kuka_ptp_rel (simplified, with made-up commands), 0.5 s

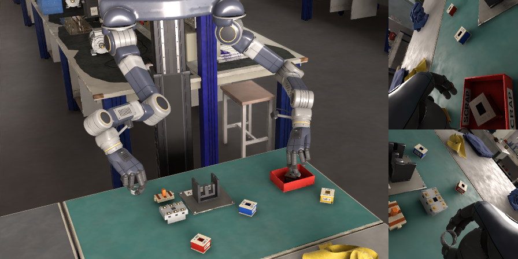R joints -17 49 60 75 -5 -93 -76, 576 -244 101, 0 0 -100, 77 64 0, 23, tips 16 28 124, 24 66 125, 6 65 124, -10 43 56, -22 41 51. L joints 69 52 -82 82 61 -53 -40, 552 322 70, 17 21 -96, -74 67 1, 59, tips 15 -9 124, 23 -83 125, 6 -84 125, -10 -40 66, -21 -40 59. Torso joints 620. Base. Camera 1966 -331 975, -88 18 -44, 22 98 -3

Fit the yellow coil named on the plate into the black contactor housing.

R: PTP_REL {A1 -0.10, A2 -0.14, A3 0.09, A4 0.25, A5 0.12, A6 -0.07, A7 -0.07}
R: GRIP(7.2)
L: PTP_REL {A1 -18.06, A2 8.08, A3 9.07, A4 -28.08, A5 6.69, A6 5.93, A7 -2.37}
L: GRIP(59.5)
L: SET_little({little_x -0.4, little_y 1.1, little_z 0.7})
